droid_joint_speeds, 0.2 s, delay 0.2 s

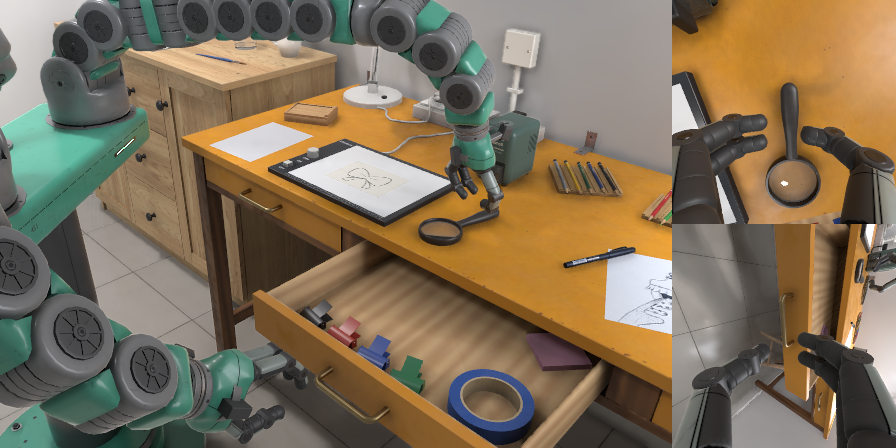R joints 24 18 25 21 24 19 -132, 605 -438 109, 49 62 -62, 38 48 79, 30, tips 0 -24 145, 12 23 147, -12 23 146. L joints -6 27 -6 2 -10 28 142, 867 56 139, 18 16 -97, 54 -84 -4, 32, tips 0 25 130, 12 -24 130, -12 -24 130. Camera 741 -971 665, -11 86 -50, 99 13 0

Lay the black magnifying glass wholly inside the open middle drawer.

[0.00, 0.00, 0.00, 0.00, 0.00, 0.00, 0.00, 0.76, 0.000, 0.000, 0.000, 0.000, 0.000, 0.000, 0.000, 0.000, 0.000, 0.00, 0.07, 0.01, -0.07, 0.02, 0.02, -0.10, 0.75, 0.000, 0.000, 0.000, 0.000, 0.000, 0.000, 0.000, 0.000, 0.000]
